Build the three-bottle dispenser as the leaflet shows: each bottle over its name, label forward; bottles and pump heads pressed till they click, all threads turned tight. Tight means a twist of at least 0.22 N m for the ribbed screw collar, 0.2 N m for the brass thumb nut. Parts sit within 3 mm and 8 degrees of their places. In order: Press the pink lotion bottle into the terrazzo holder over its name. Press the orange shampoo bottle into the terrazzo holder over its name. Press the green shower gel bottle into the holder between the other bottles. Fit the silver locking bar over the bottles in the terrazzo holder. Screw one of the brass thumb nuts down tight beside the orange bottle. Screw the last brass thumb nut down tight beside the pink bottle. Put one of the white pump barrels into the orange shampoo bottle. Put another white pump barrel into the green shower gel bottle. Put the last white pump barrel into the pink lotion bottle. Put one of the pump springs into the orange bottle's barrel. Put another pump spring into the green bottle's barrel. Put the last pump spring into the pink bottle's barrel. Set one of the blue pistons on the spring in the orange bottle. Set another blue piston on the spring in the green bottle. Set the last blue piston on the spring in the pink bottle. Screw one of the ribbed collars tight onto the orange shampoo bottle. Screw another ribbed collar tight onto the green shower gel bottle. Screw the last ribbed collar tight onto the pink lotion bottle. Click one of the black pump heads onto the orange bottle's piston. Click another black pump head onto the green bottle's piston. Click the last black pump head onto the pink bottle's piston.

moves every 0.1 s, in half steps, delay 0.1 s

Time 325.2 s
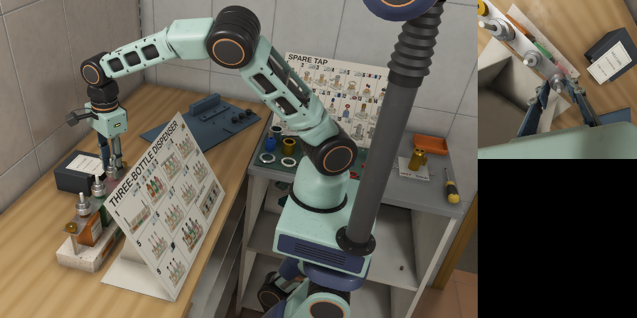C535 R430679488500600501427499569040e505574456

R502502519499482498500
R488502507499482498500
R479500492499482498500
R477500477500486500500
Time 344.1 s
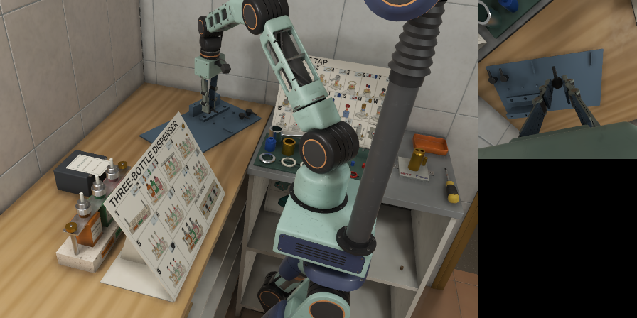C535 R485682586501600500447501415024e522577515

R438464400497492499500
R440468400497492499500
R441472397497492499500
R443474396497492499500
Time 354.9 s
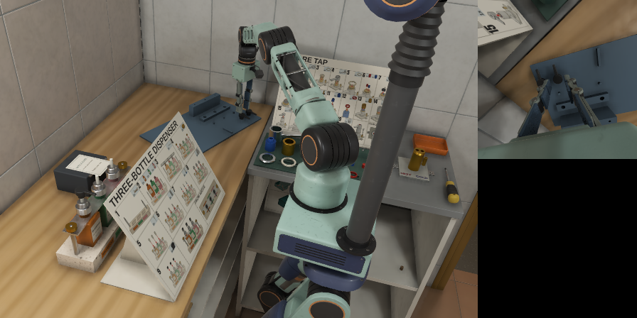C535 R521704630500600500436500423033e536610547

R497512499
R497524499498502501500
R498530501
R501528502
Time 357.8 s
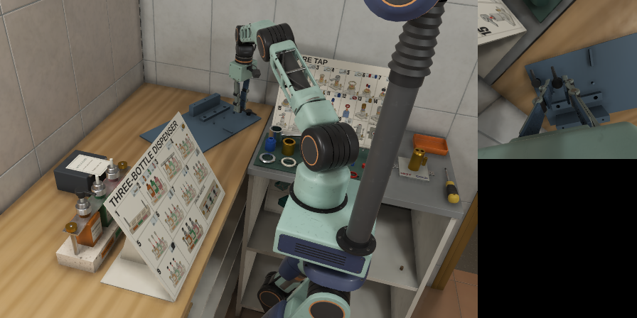C535 R514700625500600500436500423024e532602541

R430442421499494498500
R428442413497492499500
R429446411497492499500
R431452410497492499500e473446431
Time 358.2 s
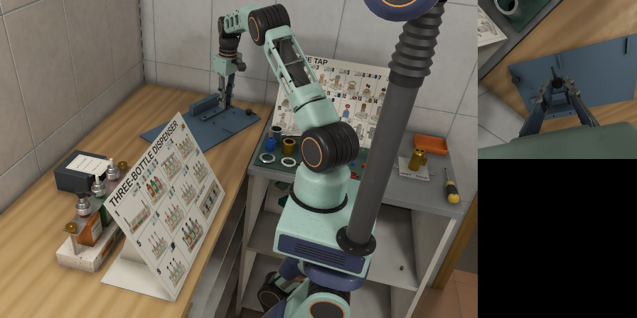C535 R499687607501600500440500420024e526586527

R431456405497492499500
R432460403497492499500
R434464402497492499500
R435468399497492499500
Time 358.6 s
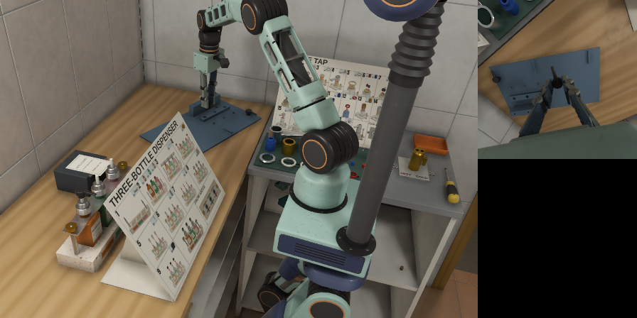C535 R486679589501600500445501417024e522578516

R434470396497492499500
R436470395499492498500
R439472398499492498500
R436472397498490501500
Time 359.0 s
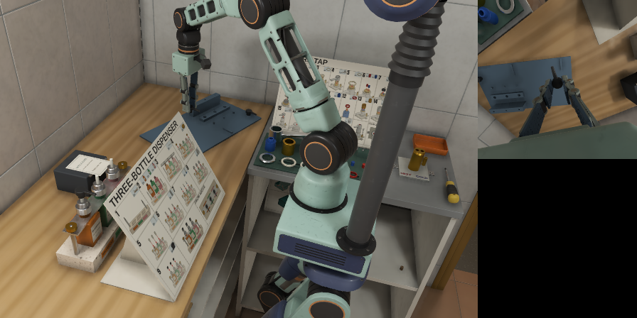C535 R470671564502600500450501413024e521569499

R436472395498490501500
R435472393497492499500
R437474394499492498500
R436474397499490498500
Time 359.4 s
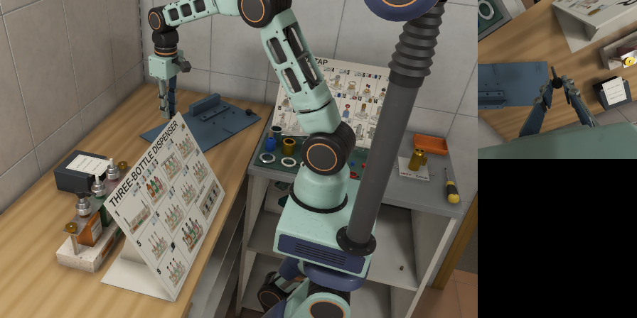C535 R458666544502600499456500410024e520566491

R436472395498490501500
R437472394498492501500
R439474393499492498500
R442480394499492498500
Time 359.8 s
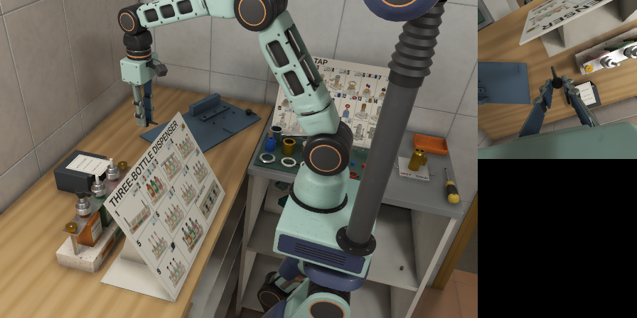C535 R442659518503600500463501407024e516566481

R442486390498492501500
R447490386498492501500
R456494386500492500500
R462502390500494500500
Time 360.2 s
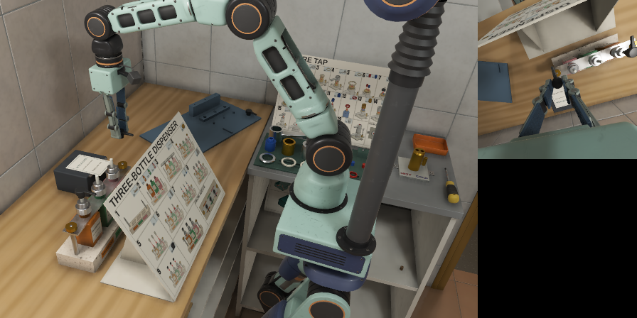C535 R431656494504600500468501405024e511569473

R470510400498494501500
R479516420
R488520440498498501500
R494524461
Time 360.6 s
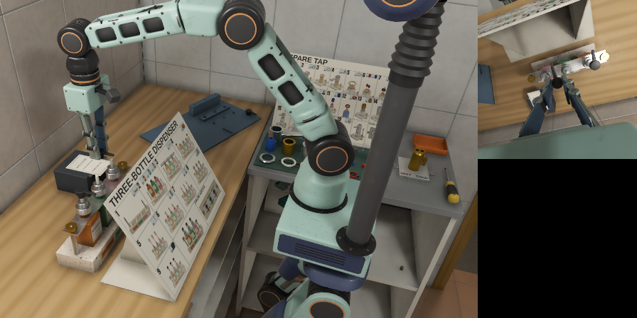C535 R425658475504600500471501404024e508571468

R498526479
R499520494
R500512500
hold
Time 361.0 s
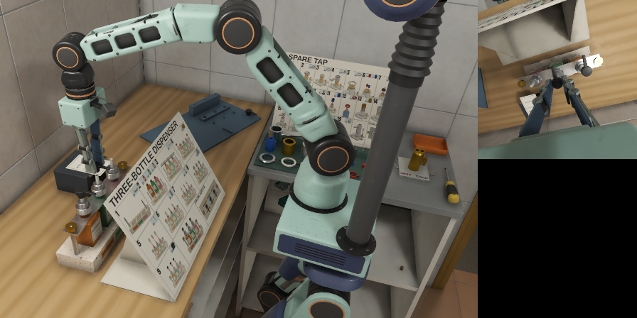C535 R424663470504600499472501404024e507572466

hold
R500500500
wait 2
R499502498500498500500
R501504497
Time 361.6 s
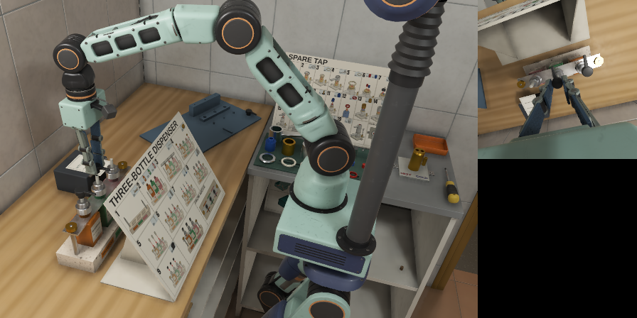C535 R424664470504600499472500404024e506572466

R501506497
R501508497
R502510499
R500514500
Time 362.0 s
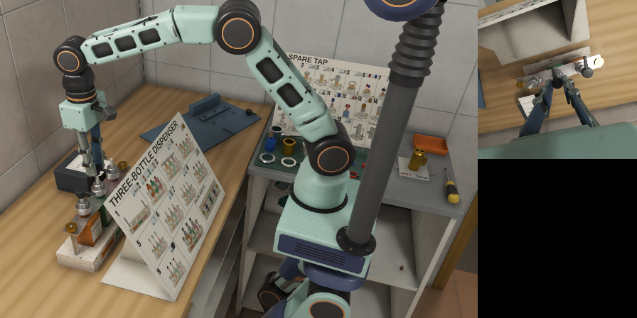C535 R424665469504600499473500404024e506572466

R500516500
R500516500
R500522500
R500526500
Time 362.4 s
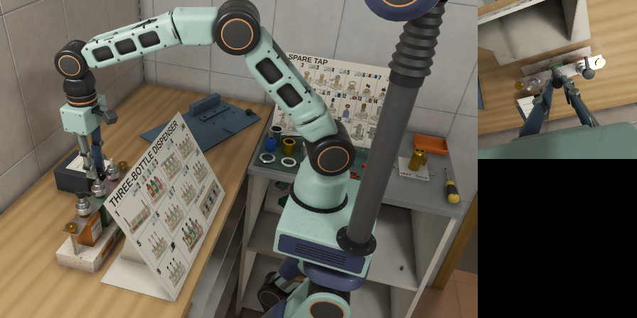C535 R424667469503600499473500404024e506573466

R503528501
R500526500
R502524499
hold
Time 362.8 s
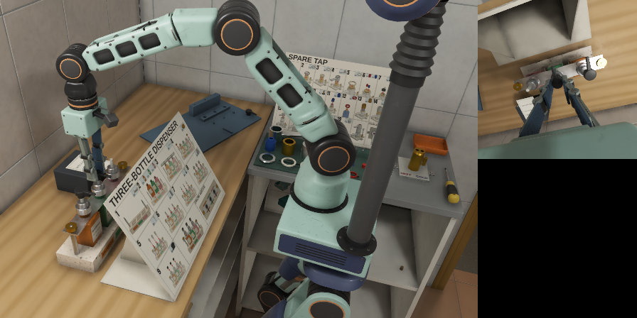C535 R424669469503600499473500404024e506573466

R500516500
R500508500
R500500500
R500492500
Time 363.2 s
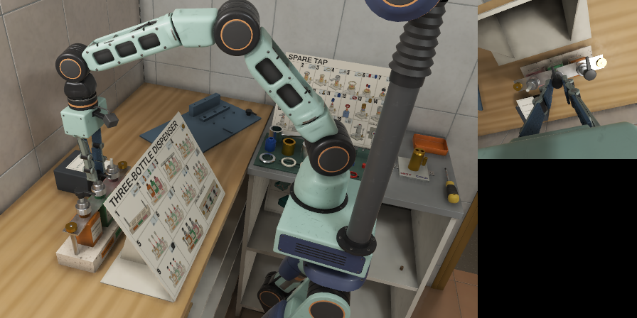C535 R424669469503600499473500404024e506573466

R500492500
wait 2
R500498500
R500500500500500500512
R500502500
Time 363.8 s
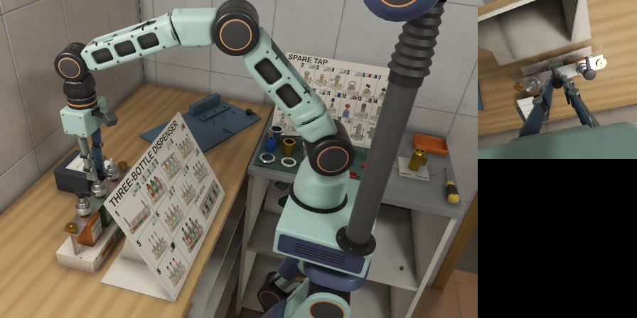C535 R424668469504600499473500404024e506573466

hold
hold
hold
hold
R501486502
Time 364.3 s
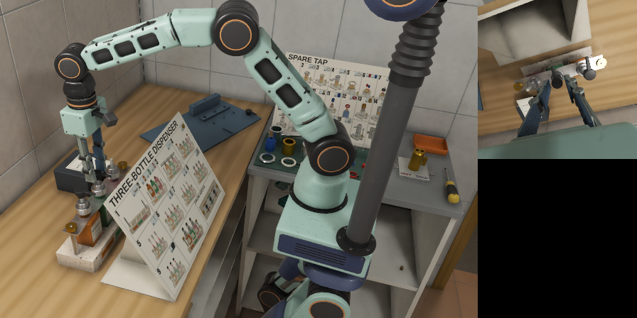C535 R424668469504600499473500404036e505573466

R502472504
R505460517501500502500
R511460537
R521478565500502500500
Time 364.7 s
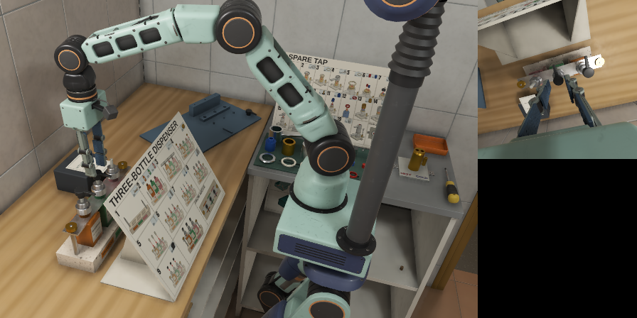C535 R425663471503600500473501404036e507571467

R530504591500504500500
R537520606501504502500
R542524615501506502500
R547526615501506502500
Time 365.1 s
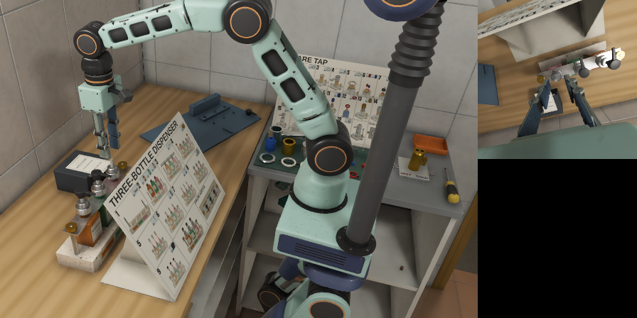C535 R431662489503600500471500404036e512568473

R551526615502506504500e519492529
R554524612502506504500
R555522609503506503500
R560524611503506501500
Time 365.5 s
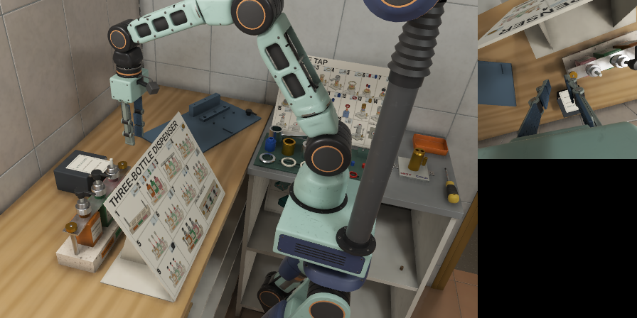C535 R443668517500600500466500406036e518566482

R563524606501506502500
R564524605501506502500
R565524607503506503500
R564524605503508503500
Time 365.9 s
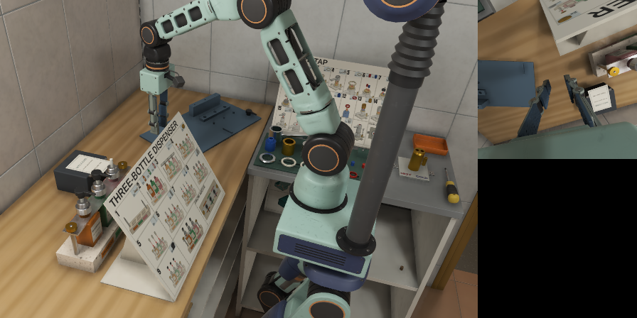C535 R456673538498600500462500407036e520566489

R566524604503508503500
R567524606503506503500
R567524606501506502500
R565524607501508502500
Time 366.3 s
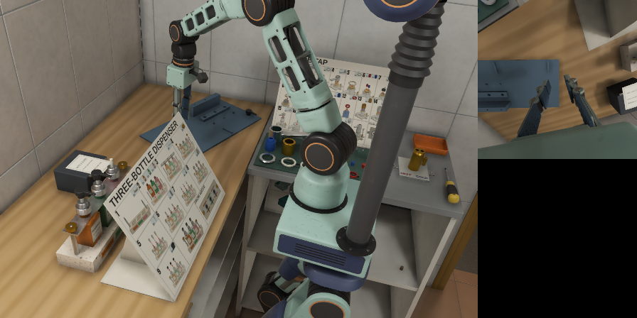C535 R472679563496600502457500410036e523569502

R567524606503506503500
R567524606503506503500
R567522606503508503500
R567524606503508503500
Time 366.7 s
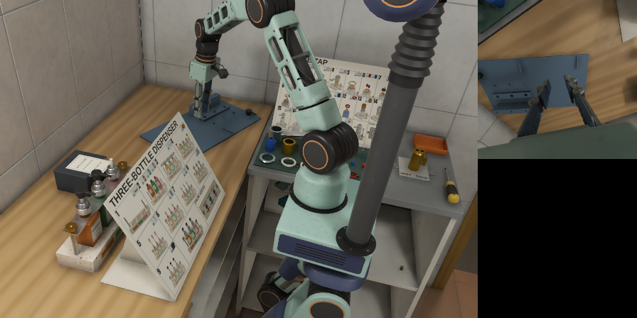C535 R487684587494600503452500412036e526576516

R568524604503506503500
R570524603503506503500
R570526603503506503500
R573526599503506503500
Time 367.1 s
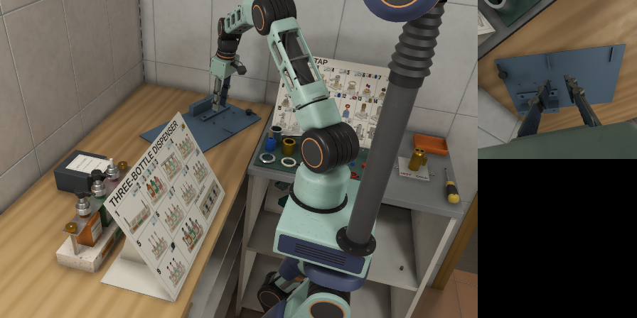C535 R500689607493600504449500414036e530584527

R576526596503506503500
R576526587503506503500
R574526577
R560524559503502501500
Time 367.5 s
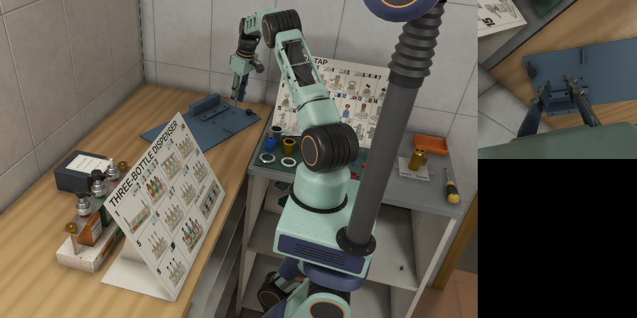C535 R517695628491599505445499417036e538598542

R547524543503502501500
R529526527
R514528513502502499500
R504522505
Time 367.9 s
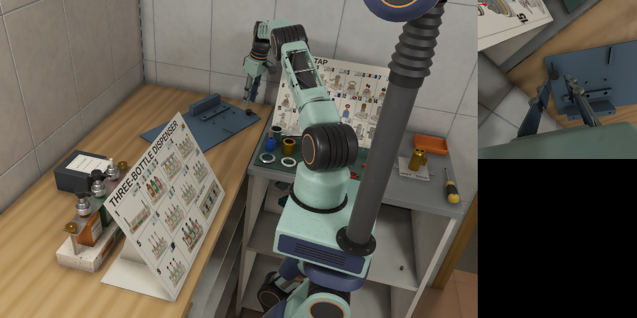C535 R527700638490599506444499417036e545609549

R503512501
hold
hold
hold
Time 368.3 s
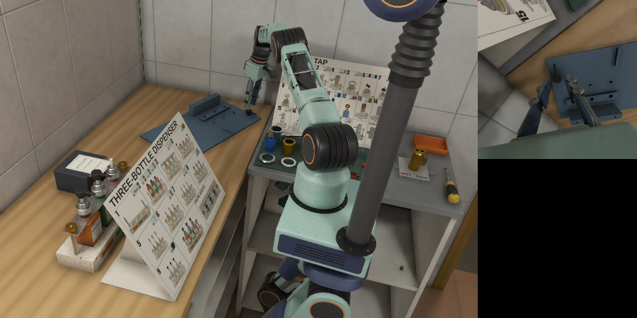C535 R528703638491599507443500418036e545610549

hold
hold
R498512501
R497524503
R497530503
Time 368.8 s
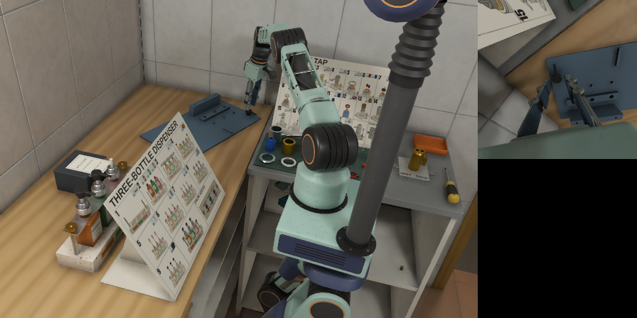C535 R528706639491599507443500418036e544612550

R499528503
R500520500
R500512500
hold
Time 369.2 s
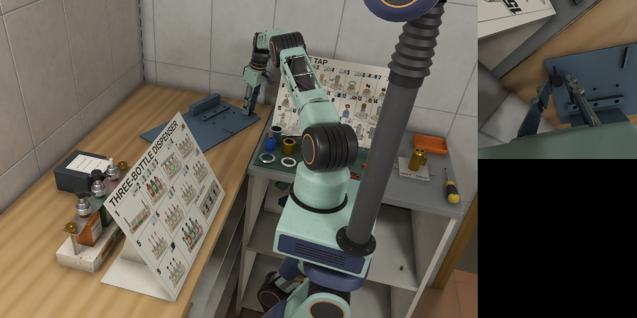C535 R528710639491599507443500418036e544614551

R500502500
R502500499500500500481
hold
R500500500
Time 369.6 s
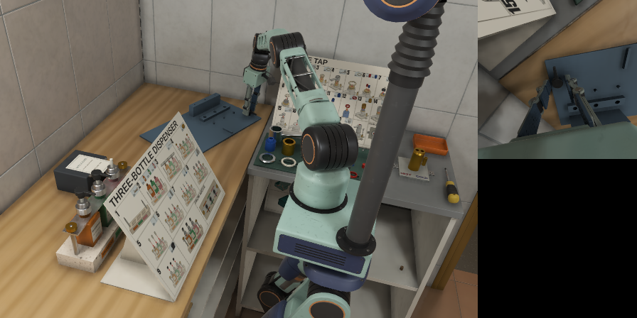C535 R528711639491599507443500418034e544615551

hold
hold
hold
R500498500
R500490500500500500490
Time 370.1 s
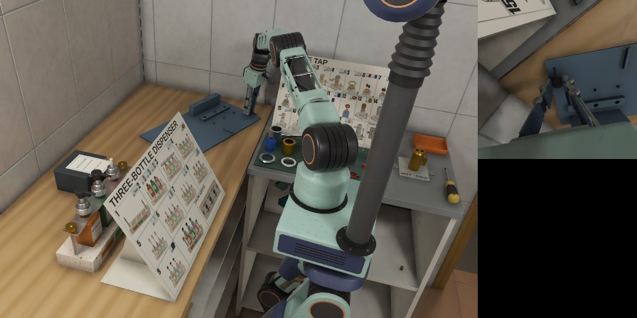C535 R528710639491599507443500418024e544614551

R500480500
R500476500
R500476500
R500482500
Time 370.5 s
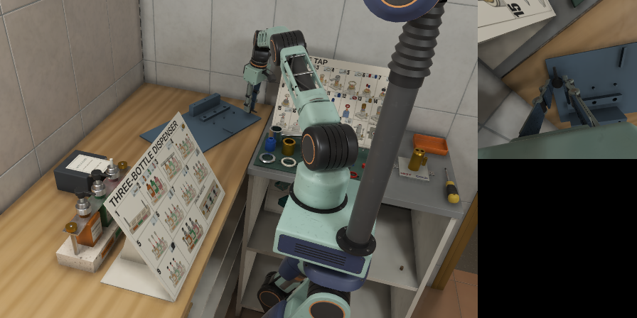C535 R528706639491599507443500418024e545612550

R500490500
R500496500
hold
hold
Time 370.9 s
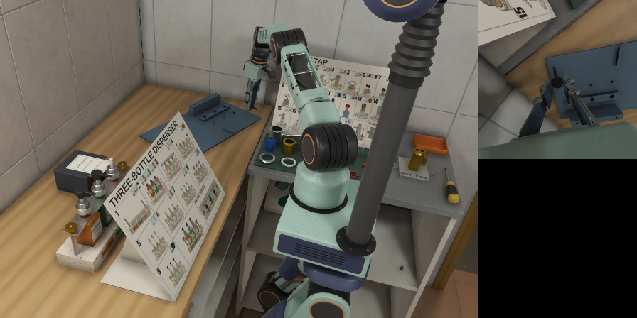C535 R528704639491599507443500418024e545612550

hold
R490496491
R477492482
R458482462500496500500
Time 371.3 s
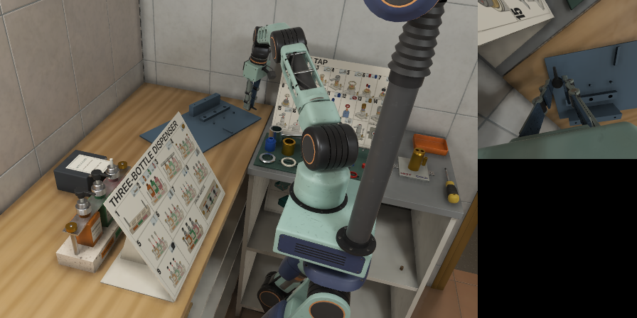C535 R525704637490599507443500418024e543609548

R441476443498494501500
R427468425497494499500
R420468414499492498500e452430442
R418466409499492498500
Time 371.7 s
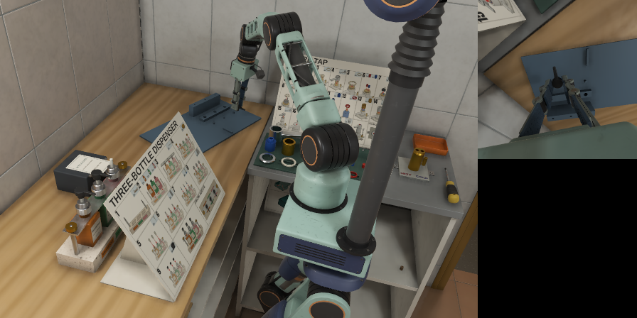C535 R513698624490599506447500415024e538598541

R421466407497492499500
R424468404497490499500
R426470403497490499500
R427470401497490499500
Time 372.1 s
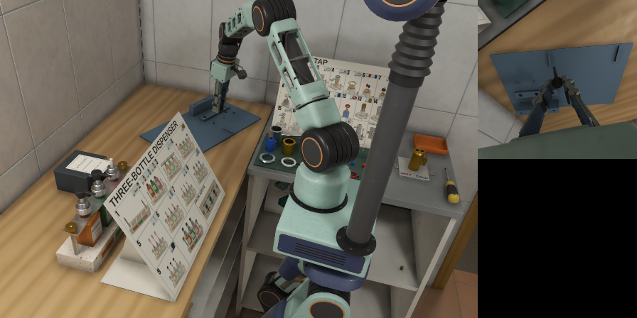C535 R495691603490599506453501412024e529584527

R429470400498492501500
R430470397498492501500
R433470398497490499500
R433470398497490499500
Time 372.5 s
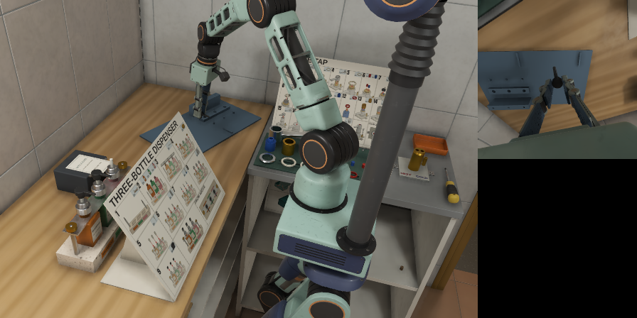C535 R478684578490599505460500408024e525572509

R433470398497490499500
R433472398497490499500
R430472397497490499500
R431470399499490498500
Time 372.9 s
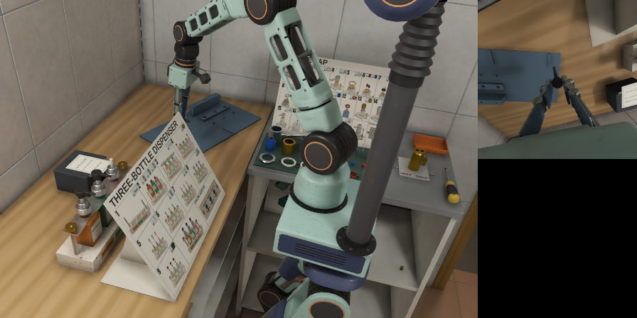C535 R463677556491600503467500406024e523567497

R433470398499490498500
R432470396498490501500
R434472396498492501500
R437472394500492500500
